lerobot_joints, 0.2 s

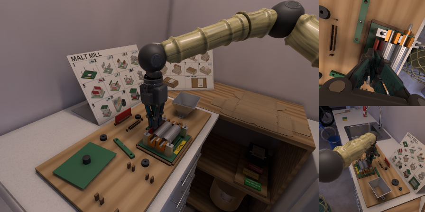R joints 120 32 55 96 -60 -77 -38, 759 -138 1001, -12 -2 -99, -99 3 12, 3. Torso joints 611. Base. Camera 519 312 1363, 40 -77 -50, -86 -50 9
{"j1.pos": 119.9, "j2.pos": 32.2, "j3.pos": 55.2, "j4.pos": 95.5, "j5.pos": -60.5, "j6.pos": -77.0, "j7.pos": -38.0, "grip.pos": 3, "t1.pos": 610.6, "forward.pos": 0.0, "left.pos": 0.0, "turn_left.pos": 0.0}

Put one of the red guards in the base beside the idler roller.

{"j1.pos": 119.8, "j2.pos": 33.1, "j3.pos": 55.5, "j4.pos": 96.1, "j5.pos": -60.5, "j6.pos": -76.2, "j7.pos": -38.3, "grip.pos": 0, "t1.pos": 610.8, "forward.pos": -0.1, "left.pos": 0.0, "turn_left.pos": 0.0}
